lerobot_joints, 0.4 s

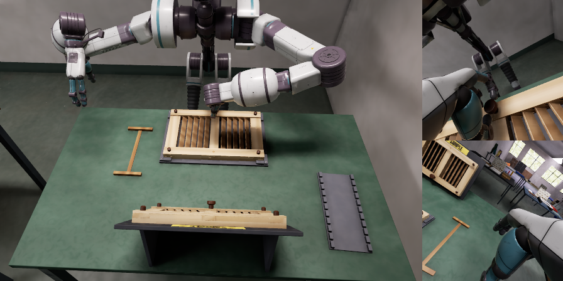R joints 32 69 37 134 77 -101 30, 501 -459 279, 0 0 -100, 100 0 0, 119, tips 21 -14 152, 30 130 154, 6 130 155. L joints 131 37 -112 131 126 -68 -91, 368 52 51, -4 0 -100, 98 18 -4, 12, tips 10 -35 134, 40 -80 136, 9 -56 86. Torso joints 377. Base. Camera 1401 80 1055, -64 -3 -76, -4 100 0
{"right_j1.pos": 32.1, "right_j2.pos": 69.4, "right_j3.pos": 37.0, "right_j4.pos": 133.6, "right_j5.pos": 77.0, "right_j6.pos": -100.5, "right_j7.pos": 29.9, "right_grip.pos": 100, "right_thumb_x.pos": 21.3, "right_thumb_y.pos": -13.5, "right_thumb_z.pos": 151.9, "right_index_x.pos": 29.9, "right_index_y.pos": 129.6, "right_index_z.pos": 153.6, "right_middle_x.pos": 5.8, "right_middle_y.pos": 130.3, "right_middle_z.pos": 154.5, "left_j1.pos": 130.7, "left_j2.pos": 37.1, "left_j3.pos": -112.4, "left_j4.pos": 130.7, "left_j5.pos": 126.4, "left_j6.pos": -68.3, "left_j7.pos": -91.1, "left_grip.pos": 10, "left_thumb_x.pos": 10.3, "left_thumb_y.pos": -35.1, "left_thumb_z.pos": 133.5, "left_index_x.pos": 40.5, "left_index_y.pos": -80.2, "left_index_z.pos": 135.7, "left_middle_x.pos": 8.8, "left_middle_y.pos": -55.5, "left_middle_z.pos": 86.4, "t1.pos": 377.2, "forward.pos": 0.0, "left.pos": 0.0, "turn_left.pos": 0.0}

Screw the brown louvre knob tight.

{"right_j1.pos": 32.1, "right_j2.pos": 69.5, "right_j3.pos": 37.0, "right_j4.pos": 133.6, "right_j5.pos": 77.0, "right_j6.pos": -100.5, "right_j7.pos": 29.9, "right_grip.pos": 100, "right_thumb_x.pos": 21.3, "right_thumb_y.pos": -13.4, "right_thumb_z.pos": 152.0, "right_index_x.pos": 30.0, "right_index_y.pos": 129.5, "right_index_z.pos": 153.6, "right_middle_x.pos": 5.7, "right_middle_y.pos": 130.2, "right_middle_z.pos": 154.5, "left_j1.pos": 130.7, "left_j2.pos": 37.1, "left_j3.pos": -112.4, "left_j4.pos": 130.7, "left_j5.pos": 126.4, "left_j6.pos": -68.3, "left_j7.pos": -91.1, "left_grip.pos": 11, "left_thumb_x.pos": 25.0, "left_thumb_y.pos": -36.4, "left_thumb_z.pos": 131.9, "left_index_x.pos": 27.1, "left_index_y.pos": -78.6, "left_index_z.pos": 134.2, "left_middle_x.pos": 8.8, "left_middle_y.pos": -55.6, "left_middle_z.pos": 86.6, "t1.pos": 377.2, "forward.pos": 0.0, "left.pos": 0.1, "turn_left.pos": 0.0}
